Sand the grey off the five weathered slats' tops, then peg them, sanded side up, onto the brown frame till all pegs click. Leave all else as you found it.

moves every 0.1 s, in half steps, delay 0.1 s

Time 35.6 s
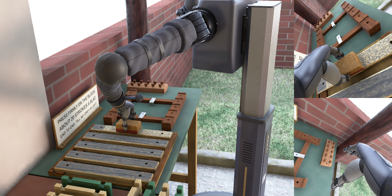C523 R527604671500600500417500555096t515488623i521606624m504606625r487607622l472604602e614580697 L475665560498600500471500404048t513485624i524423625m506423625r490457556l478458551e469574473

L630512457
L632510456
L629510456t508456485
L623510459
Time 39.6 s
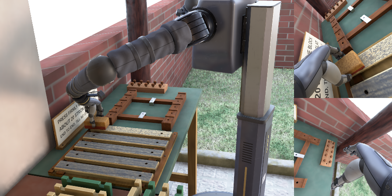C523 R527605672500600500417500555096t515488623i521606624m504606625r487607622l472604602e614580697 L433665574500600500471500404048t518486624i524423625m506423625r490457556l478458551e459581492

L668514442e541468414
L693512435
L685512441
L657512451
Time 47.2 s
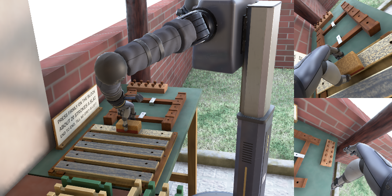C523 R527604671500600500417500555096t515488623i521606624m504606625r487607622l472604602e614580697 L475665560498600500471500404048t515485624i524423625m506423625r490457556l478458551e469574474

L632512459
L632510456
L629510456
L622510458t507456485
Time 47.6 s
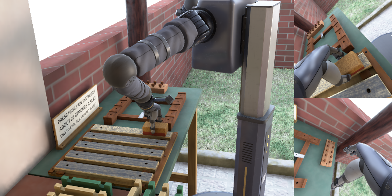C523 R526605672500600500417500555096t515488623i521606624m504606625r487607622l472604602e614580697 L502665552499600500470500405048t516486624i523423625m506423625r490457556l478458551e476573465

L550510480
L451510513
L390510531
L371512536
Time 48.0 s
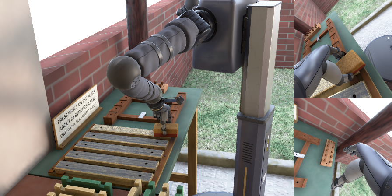C523 R527604671500600500417500555096t515488623i521606624m504606625r487607622l472604602e614580697 L506665551500600500470500404047t523486624i523423625m506425625r490457556l478458551e478574464

L368512536t498455485m500519493e461492535
L368512536
L361512538
L339514545t495455486m499519494e462524552
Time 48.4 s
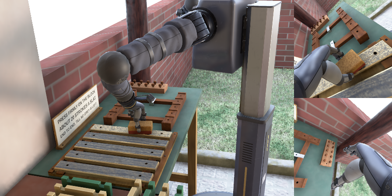C523 R527605671500600500417500555096t515488623i521606624m504606625r487607622l472604602e614580697 L478665559500600500470500404047t525486624i523423625m506425624r490457556l478458551e471572471

L316514552
L315514553
L325516551
L408514526
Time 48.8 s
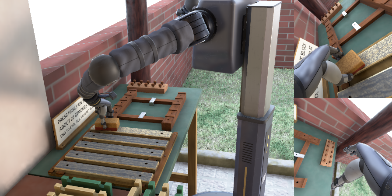C523 R527605671500600500417500555096t515488623i521606624m504606625r487607622l472604602e614580697 L441665571500600500470500404047t522486624i523423625m506425625r490457556l478458551e462578485

L540514485t496455485e510490477
L633514454t498455485m500520493e532470427
L679514439e544470416
L669512443t507456485m500523492e541476432
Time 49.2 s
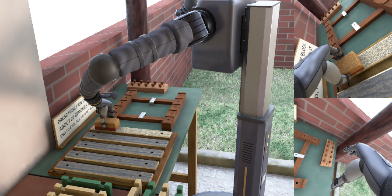C523 R526605672500600500417500555096t515488623i521606624m504606625r487607622l472604602e614580697 L451665568499600500471500404048t515486624i523423625m506423625r490457556l478458551e462578484

L600510468
L532510491t508455485
hold
hold
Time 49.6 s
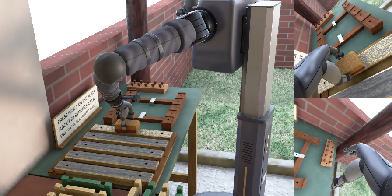C523 R526605671500600500417500555096t515488623i521606624m504606625r487607622l472604602e614580697 L468665562499600500470500404048t517486624i524423625m507424625r490457556l478458551e468574474

L510498485
L518486465t507455485
L532486421
L548496385
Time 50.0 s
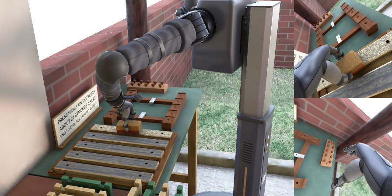C523 R526605672500600500417500555096t515488623i521606624m504606625r487607622l472604602e614580697 L471663557500600500470500405048t522486624i524423625m507425625r490457556l478458551e470572471

L559510400
L564522439t500455485m499520493
L588518460
L611510461
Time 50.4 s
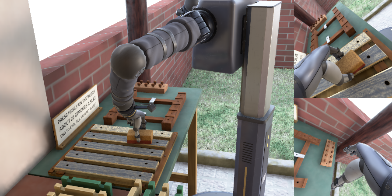C523 R527604671500600500417500555096t515488623i521606624m504606625r487607622l472604602e614580697 L484665538499600501471500404047t523486624i523423625m506425625r490457556l478458551e483564459

L608510464
L591510468
Re500498500 L580510472e516502490
L542510486
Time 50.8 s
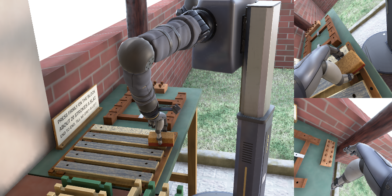C523 R527605671500600500417500555096t515488623i521606624m504606625r487607622l472604602e614580697 L506665531499600500470500405047t523486624i523423625m506425625r490457556l478458551e488560455

L479510506
L440510517
L422510522
L414510523t497455485m499519493
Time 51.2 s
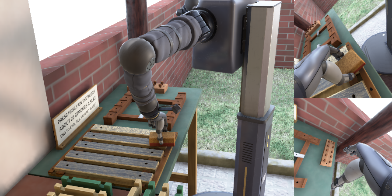C523 R527605671500600500417500555096t515488623i521606624m504606625r487607622l472604602e614579697 L502665533500600500471500404047t526486624i523423625m506426625r490457556l478458551e489560455

L384512532
L350512544
L328512551t494455485
L308514558
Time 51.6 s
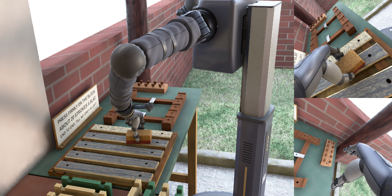C523 R527604671500600500417500555096t515488623i521606624m504606625r487607622l472604602e614579697 L476665540500600500470500404047t526486624i523423625m505426624r490457556l478458551e482565459

L293514563
L300514561
L319514555e433550606
L417514525e470522553
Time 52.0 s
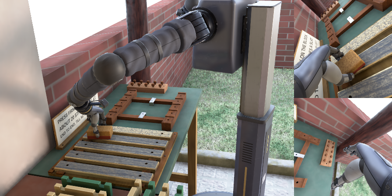C523 R527605671500600500417500555096t515488623i521606624m504606625r487607622l472604602e614579697 L435665553501600500470500405047t525486624i523423625m505426624r490457556l478458551e467575476

L550514485e515484471
L648514452
L697512436
L707512434
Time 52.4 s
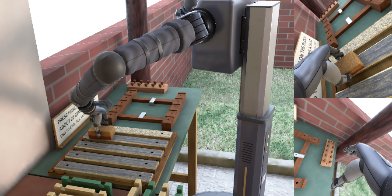C523 R526605672500600500417500555096t515488623i521606624m504606625r487607622l472604602e614580697 L448665549499600500471500404048t517486624i523423625m505424625r490457556l478458551e468573474

L689512442
L671512448
L653510453
L621510462
